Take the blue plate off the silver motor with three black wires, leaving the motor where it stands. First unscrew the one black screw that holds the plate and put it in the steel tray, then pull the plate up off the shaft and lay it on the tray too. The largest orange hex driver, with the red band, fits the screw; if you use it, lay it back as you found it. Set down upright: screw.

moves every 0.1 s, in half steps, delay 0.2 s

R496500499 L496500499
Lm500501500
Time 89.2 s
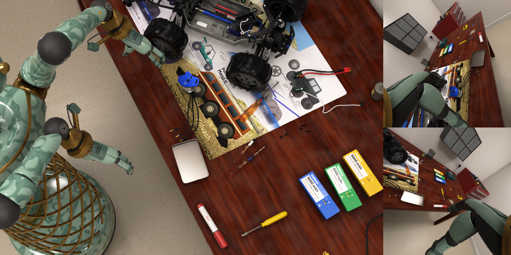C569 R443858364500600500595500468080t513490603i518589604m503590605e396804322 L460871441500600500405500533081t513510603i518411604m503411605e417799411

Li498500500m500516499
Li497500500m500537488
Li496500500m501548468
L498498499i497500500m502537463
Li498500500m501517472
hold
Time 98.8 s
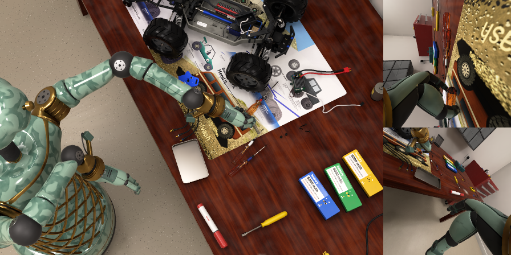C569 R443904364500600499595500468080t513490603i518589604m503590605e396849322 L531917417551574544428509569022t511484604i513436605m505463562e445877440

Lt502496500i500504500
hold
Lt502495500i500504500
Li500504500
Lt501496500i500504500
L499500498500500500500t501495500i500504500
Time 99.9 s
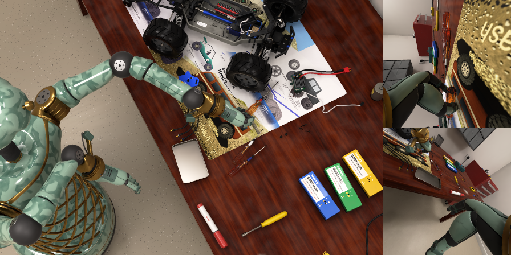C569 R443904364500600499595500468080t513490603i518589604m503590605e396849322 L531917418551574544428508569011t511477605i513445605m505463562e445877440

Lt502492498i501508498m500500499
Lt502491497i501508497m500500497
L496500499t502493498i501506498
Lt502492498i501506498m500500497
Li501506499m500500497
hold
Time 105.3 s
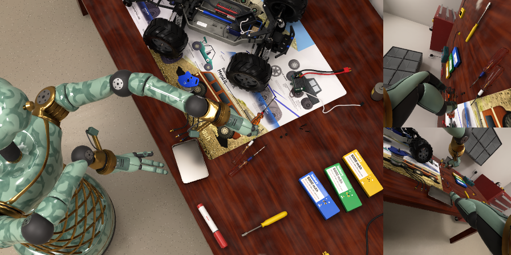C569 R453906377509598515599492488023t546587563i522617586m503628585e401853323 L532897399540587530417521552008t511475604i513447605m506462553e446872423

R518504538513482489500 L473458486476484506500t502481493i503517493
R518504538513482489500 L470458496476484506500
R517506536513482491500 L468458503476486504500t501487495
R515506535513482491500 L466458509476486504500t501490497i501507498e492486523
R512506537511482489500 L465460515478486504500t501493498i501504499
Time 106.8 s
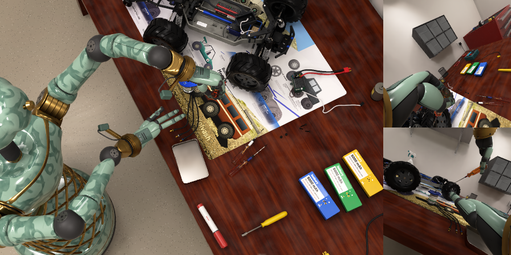C569 R466911410516583553588464530023t546587563i522617586m503628585e416871329 L508867412526594477404526494000t512466603i514457603m506462553e432859443

R501508527510486493500 L471490550477484506500e488518534
R499508525510486493500 L471492550477484506500t502489496
R499506525510486493500 L473492551478486504500t502488495i502509496
R498506522510488493500 L473494551476486504500t502489496
R497508520508488492500 L473498551476486506500
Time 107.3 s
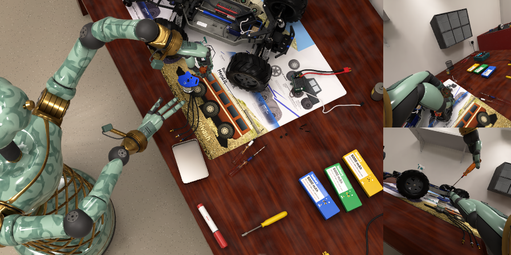C569 R467913419513576564580454539023t546587563i522617586m503628585e420882332 L500863428527587458405516474000t512466603i514457603m506462553e425864456

R497508518508488494500 L475500551477486506500i501508497e492528527
R498506516507490496500 L477502552477486506500e497532524
R496506513505492495500 L478506550477484506500t502487495i501510496e496532522
R495504509505494497500 L481506538482488503500t502485494i501512494
R495500503502498499500 Lt503483493i502514493
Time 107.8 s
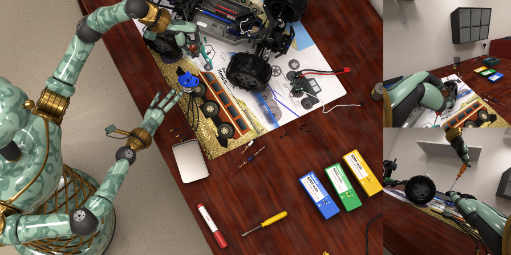C569 R467914424510571570573448543023t546587563i522617586m503628585e421888334 L495863441529577444409505459000t512466603i515457604m506462553e422870463

Lt502490496i499508496
Lt502490496
R497500497 L496500499i501507497
hold
hold
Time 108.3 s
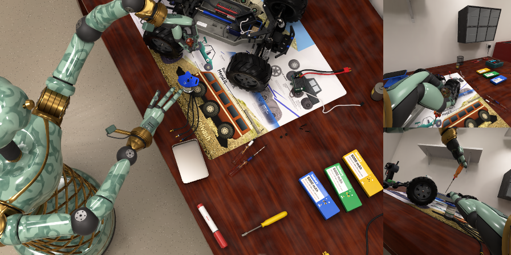C569 R467915425509570571572446544023t546587563i522617586m503628585e421890335 L493864444530574441410501456000t512466603i514458603m506462552e421873465

R494500498
R492500498
hold
hold
hold
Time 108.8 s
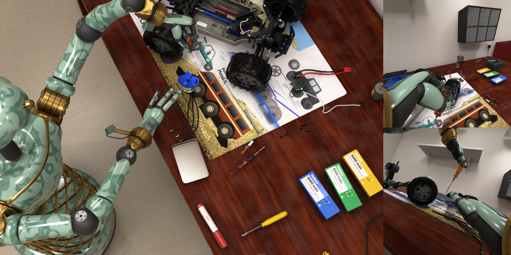C569 R466915425509570571572446544023t546587563i522617586m503628585e421891334 L493864444530574441410501456000t512466603i515458603m506462552e421873465

L495498495494504500500t503482492i502513494
L496498493487508503500t503479490i503516492
L496498493485510502500t504478489i503517491e511508497
L494498490485512502500
L496500491485512502500
L496500491485510500500
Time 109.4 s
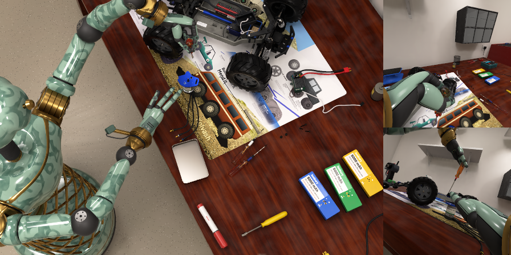C569 R466915425509570571572446544023t546587563i522617586m503628585e421891334 L493863443526570433408497461000t512466603i515459603m506462552e422874465

L496502493485510500500
L496502493485510502500
L496502491487510503500
L496502491487510501500
L497500495492506500500
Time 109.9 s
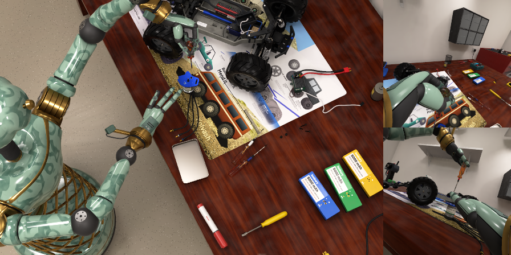C569 R466915425509570571572446544023t546587563i522617586m503628585e421891334 L492863441518559421405491471000t513465603i515459603m506462552e423875465

L496500499
hold
hold
L497500497
hold
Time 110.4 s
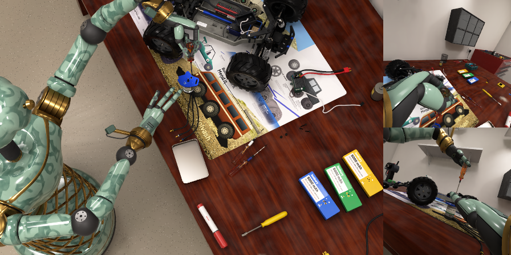C569 R466915425509570571572446544023t546587563i522617586m503628585e421891334 L492863440514554417403489476000t513465603i515459603m506462552e423876465

hold
hold
hold
L495500496
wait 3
L497504497499506502500
L499510496499510502500
L499514496502510501500
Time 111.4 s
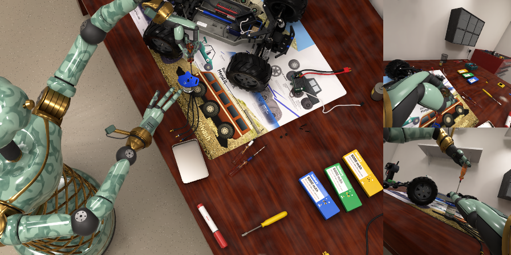C569 R466915425509570571572446544023t546587563i522617586m503628585e421891334 L492864440514554417403489476000t513465603i515459603m506462552e423876465

L497514497502510501500
L497512497499510502500
L497510497499508502500t504478489i503516492
L497508497
hold
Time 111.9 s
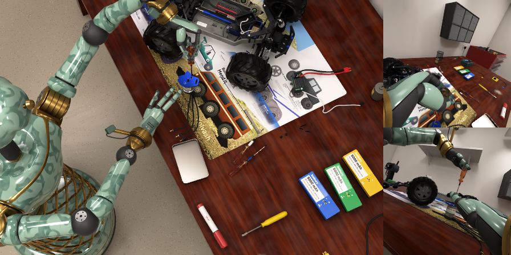C569 R466915425509570571572446544023t546587563i522617586m503628585e421891334 L493867439505555416402487486000t513465603i515459603m506462552e425876464

hold
hold
hold
L494500498
hold
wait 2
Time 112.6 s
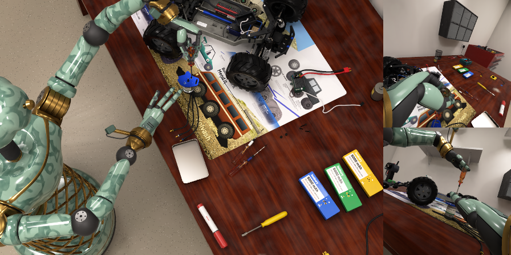C569 R466915425509570571572446544023t546587563i522617586m503628585e421891334 L493868439503555416402487487000t513465603i515458603m506462552e425876464

hold
L497502497
hold
L496502499
hold
L495502496
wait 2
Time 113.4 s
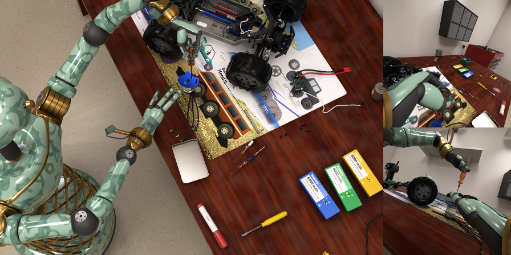C569 R466915425509570571572446544023t546587563i522617586m503628585e421891334 L493869439503555416402487487000t513465603i515458603m506462552e425877464

hold
hold
hold
Re501510504 Lt504475487i504519489
Re501518502 Lt505472484i505522486
Re501522502 Lt506469481i506525483
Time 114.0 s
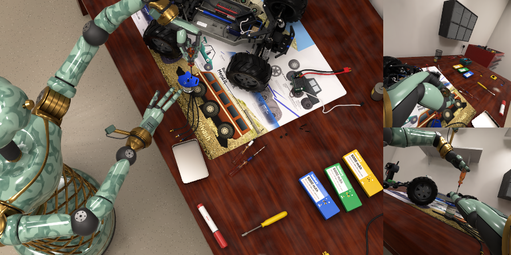C569 R466915425509570571572446544023t546587563i522617586m503628585e421891334 L492869439503555416402487487000t513465603i515458603m506462552e425877464

Re503526503 Li505524484
Re499532502 Lt505472484i504520488
R496500499e498536506 Lt506469481i505523485
R496496505502500507500e498520514
R496494515504498516500e501488527 Lt506470482
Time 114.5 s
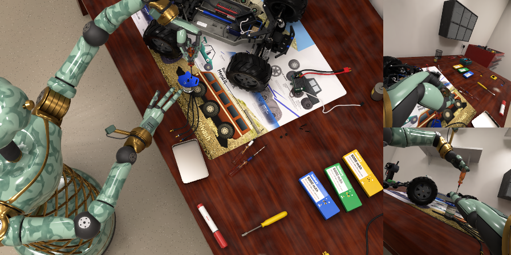C569 R466915425509570571572446544023t546587563i522617586m503628585e421898334 L492869439503555416402487487000t513465603i515459603m506461552e425877464

R498496522504498516500 Lt504476487i503517491
R500500521 Lt505474486i504518490
R500506515 Lt505471483i504522487
R500508508 Lt506469481i505524484
R497508503
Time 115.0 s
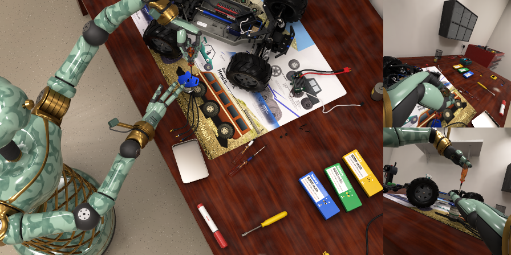C569 R467914430502569572577453544023t546587563i522617586m503628585e421897339 L492869439503555416402487487000t513465603i515459603m506461552e425877464

R496506501
R494504498 Li505523485
hold
hold
hold
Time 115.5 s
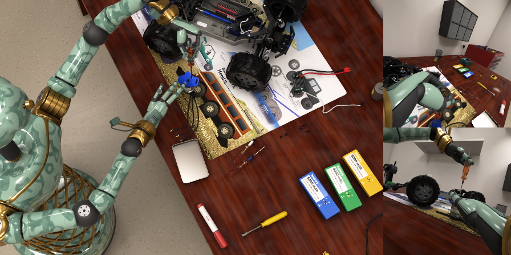C569 R468916431502569572576452543023t546587563i522617586m503629585e421898342 L492869439503555416402487487000t513465603i515459603m506461552e425877464

Rm500500501
R492500498
R490500497
hold
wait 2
R495502496 L496502499
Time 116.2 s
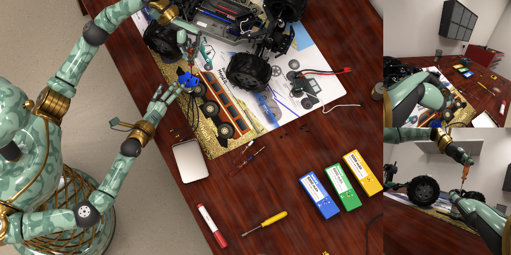C569 R467916431502569572577452543023t546587563i522617586m503629585e421898341 L492869439503555416402487487000t513465603i515459603m506461552e425877464

hold
R494502498
R494504498
L497504497
R494504498m500499501
Lt507468480i505523486
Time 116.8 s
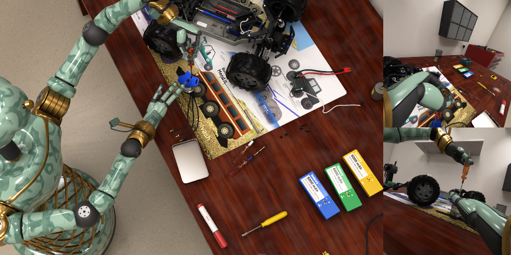C569 R467917431502569572576452543023t546587563i522617586m504630585e421899341 L492869439503555416402487487000t513465603i515459603m506461552e425877464

R494502498
Rm499498502
Rm498497503 Li505524485
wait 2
R494502498 L498504499
R494504498
Rm497497504 L497506497
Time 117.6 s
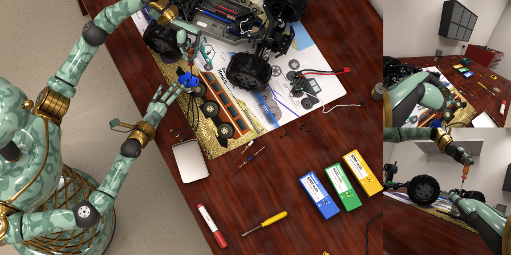C569 R467917431502569572576452543023t546587563i522617586m505630584e421899341 L492869439503555416402487487000t513465603i515459603m506461551e425877465

R494504498 L497506497500498500500
L498506499500486500500
R496504499m497495506 L500506500499472502500t505468480
L500506500499464502500
Rm497494507 L501506498500462500500
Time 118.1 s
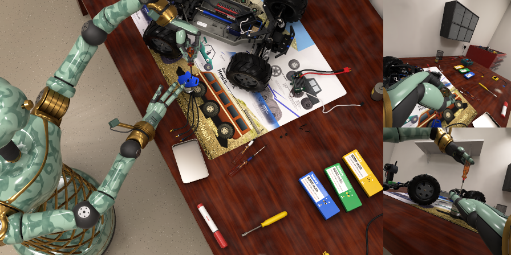C569 R467918431502569573576452543024t546587563i522617586m504631583e421899341 L492869439507555417402488483000t514465603i515459603m506461551e424878466

L501506498500464500500
Ri500503497 L498502499499464502500t505471483i504521487
Rm496493507 L498502499498464501500t505468480i505524484
Ri500503497 L498504499498464499500
Ri500502497m496493508 L498504499500462500500t506468480
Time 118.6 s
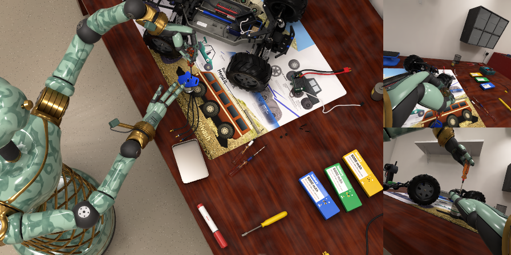C569 R467918431503569573576451543024t546587563i522617585m505631583e421900341 L494869440535555424414487451000t513465603i515459603m506461552e420883470

Ri501502497m496492508 L500502500500464500500i505523485
Rm496491509 L500502500500478500500
hold
Rm496491509
hold
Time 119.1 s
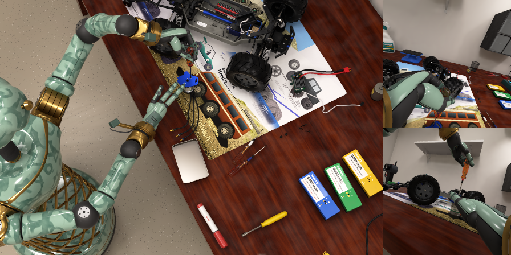C569 R467917430503569573576451543025t546587563i522619583m504630584e421900341 L494869440556555438432487428000t513465603i515459603m505461552e420883470

Rm496491509 L499504498
Rm496491510
Rm496490510 L498506499
hold
L500508500
hold
Rm497490510 L501510498500496500500
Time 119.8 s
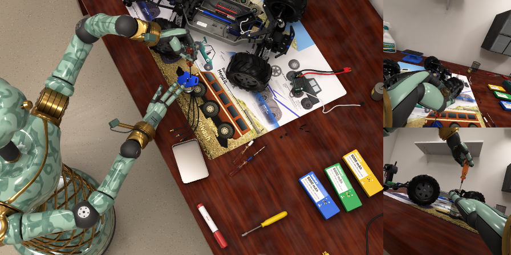C569 R467917430503568573576451543024t546587563i523619583m504630585e421900341 L494869440556555438432487428000t513465603i515459603m506461552e420883470

L501510498499484502500
Rm497489511 L500508500499472502500
L502508501498466499500
L502508501498466499500
L500508500500466500500
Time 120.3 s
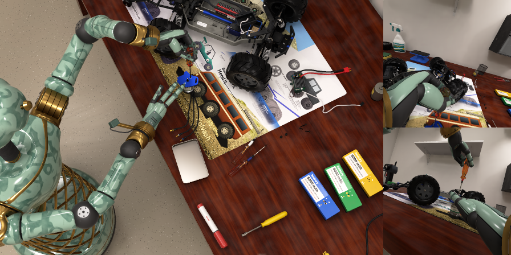C569 R467917430503568573576451543024t546587563i523619583m504630584e421900341 L494870441564555446443487419000t513465603i515459603m506461552e420882469

Rm497488511 L500508500500464500500
L500508500498464501500
L500508500498466501500e518484482
L500508500500480500500
Rm496488511 L500508500500492500500
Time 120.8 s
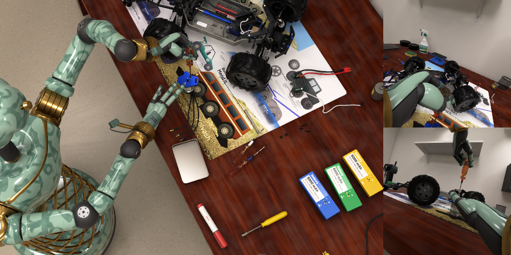C569 R467917430503568573576451543024t546587563i523619583m504629585e421900341 L495870442578555469472487405000t513465603i515459603m506461552e422876466

hold
hold
Rm496488512
L501508498500496500500
L500508500500484500500
L502508501499472502500
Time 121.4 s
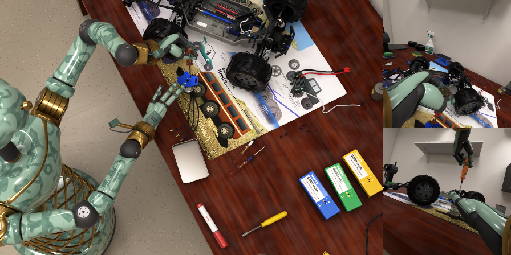C569 R467917430503568573576451543024t546587563i523619583m504629585e421900342 L495870442580555474477487403000t513465603i515459603m506461552e424874464

Rm497487512 L502508501499466502500
L500508500500464500500
L500508500500464500500
R494506500m497488511 L499508502498464499500i505523486
L499508502498464499500
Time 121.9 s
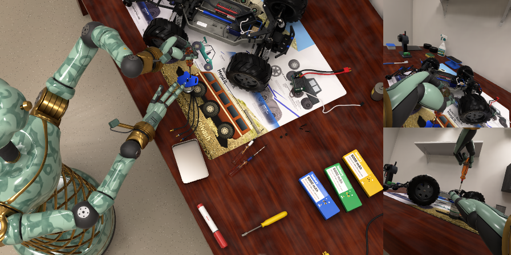C569 R467917430503568573576451543024t546587563i523619583m504629586e421900342 L495870443583555494501487401000t513465603i515459603m506461551e427869458

L502508501500464500500e512472458
R496504501 L502508501500464500500i505524485e507466454
Ri500502498 L500506500500466500500e505470452
L499506502500466500500e508474448
R494506500 L499506502500466500500
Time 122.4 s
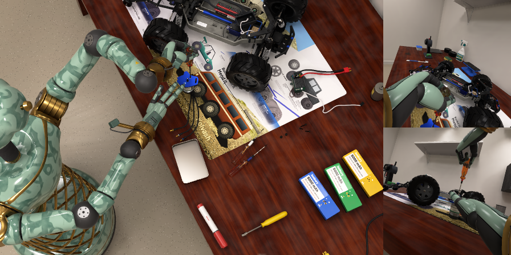C569 R467917430503568573576451543024t546587563i523619583m504629586e421899342 L495870444581555522534487407000t514465603i515459603m506461551e431861447

Ri500502497 L498506499500480500500
Rm496489510 L498506499
hold
hold
R494504500i500501498 Le498494493
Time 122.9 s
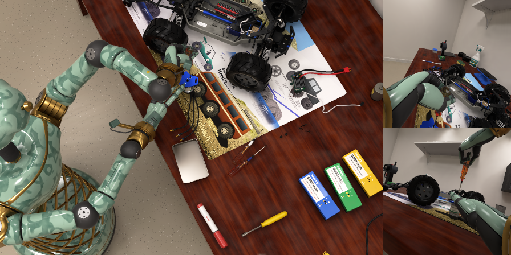C569 R467917430503568573576451543025t546587563i523621581m504628586e421899341 L494870444574555539554488417000t514465603i515459603m506461551e433857438

L500504500
R494504500m497489509 L500502500
R494502500i500501498 L500502500498502499500e495494496
Rm497490509 L499500498e493492496
Ri500503497m497489509 Le497494495
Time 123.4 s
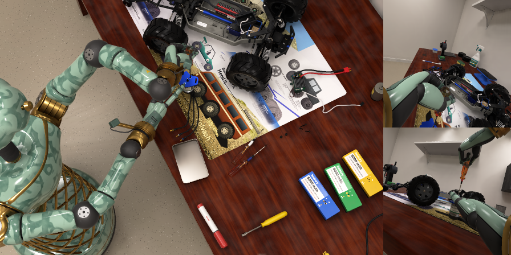C569 R467917430503568573576451543023t546587563i522619583m503628587e421899341 L495870445574555539553487416000t514465603i515459603m506461552e431856437

L496498499t505468480
L496496499t504471483i504521487
Rm497490509 Lt504476488i503516492
Ri500499500 Lt504477488i503515492
Rm497491508
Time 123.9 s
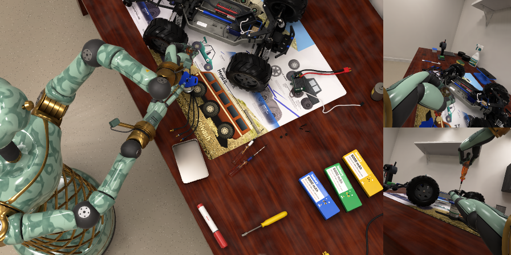C569 R468916430503568573576451543024t546587563i522622580m503626588e421899341 L495869444574555538553487416000t513465603i515458603m506461552e430854437

Ri500499501m497491508 Li503516492
Rm497492508
hold
L498500499t503477488
Rm497494506
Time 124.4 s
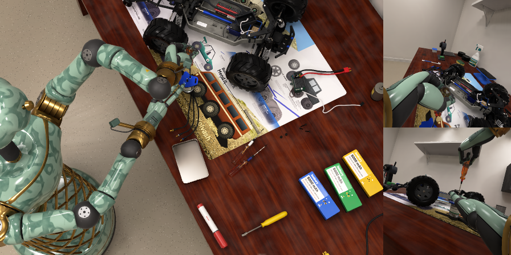C569 R468916430503568573576451543024t546587563i522621581m503627588e421899341 L495869444574555538553487416000t513465603i515458604m506461552e430854437

hold
Rm498495506 L498500501
Rm498495506
Li503517491
Rm498494505 Le498498491
Rm498495505 L498498499
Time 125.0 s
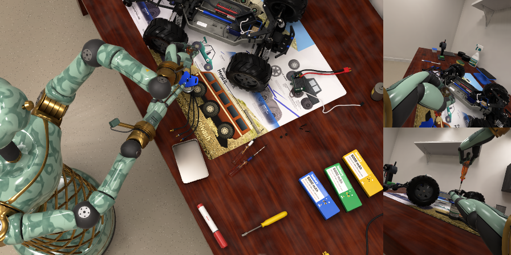C569 R468916430503568573576451543024t546587563i522620581m503628587e421899341 L495869445574555538553487416000t513465603i515458604m506461552e430854437

Rm497495504 L498496499500508500500
Rm497496503 L498498499500522500500
Rm497496503 L496498499501532498500
Rm497496502 L496498499500534500500
L498500499500534500500t504474486i504520489
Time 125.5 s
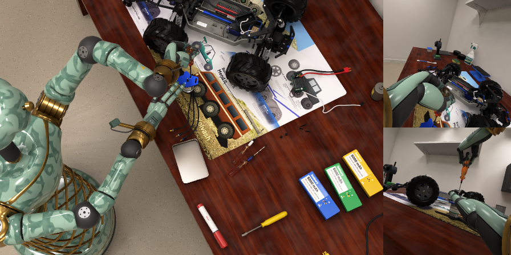C569 R468916430503568573576451543024t546587563i522620581m504627588e421899341 L495869444578555530543487411000t513465603i515458604m506461552e428854439

Rm497496502 L499500498500534500500t503475487i503519490
Rm497496503 L499498498500534500500t503477488i503517491
Rm497495504 L497498497500534500500e492528543
L497500497500532500500e498538545
L497500497501532498500e499540541
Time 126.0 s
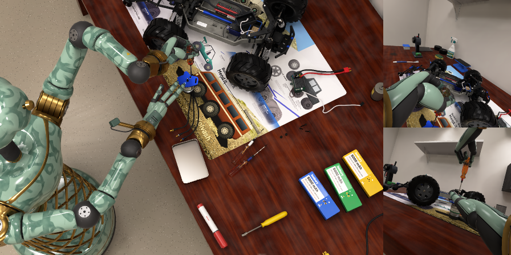C569 R467917431503569573576451543024t546587563i522620581m503628585e421899341 L495868444583555502512487402000t513465603i515458604m506461552e421856451

Rm498496504 L497498497501534498500e499542539
L496498499500534500500
Rm498496505 L498500499500532500500e500544529
L499500498500532500500
L499500498502534501500e502542521
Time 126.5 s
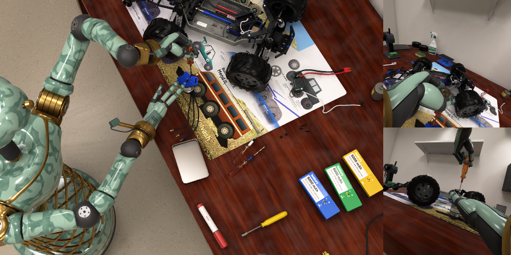C569 R467917431502569573576452543024t546587563i522620581m503628585e421899341 L495868442580555475479486403000t513465603i515458604m506461552e419866462

L497498497501534498500
Rm498495506 L496500499501524498500
L496500499500512500500
hold
Rm498496505
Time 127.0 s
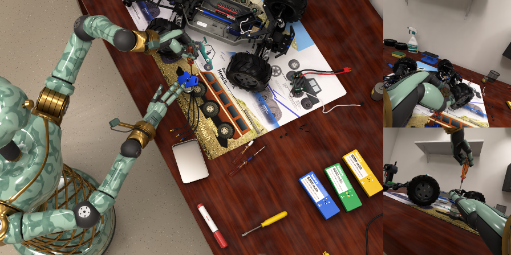C569 R467917431503569573576452543024t546587563i522620581m503629585e421899341 L495868441571555455454487412000t513465603i515458604m506461552e419876468

hold
L496500499500508500500e508512500
L497500497499524502500e507522504
Rm498495505 L499502498499534504500
L497500497499536502500
L495500496500536500500e505518504
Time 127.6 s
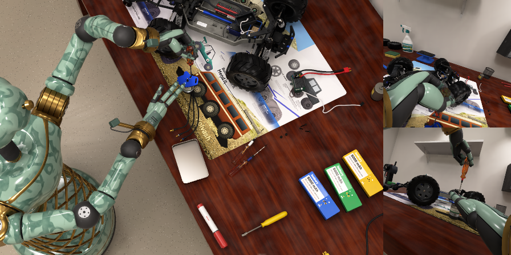C569 R467917430503569573576452543025t546587563i522620581m504629586e421899341 L495869441565555448446486417000t513465603i515458604m506461552e420879469

Rm498496504 L495498496500534500500
L496500499500534500500
L496500499500536500500
L497500497500536500500
L497500497500534500500
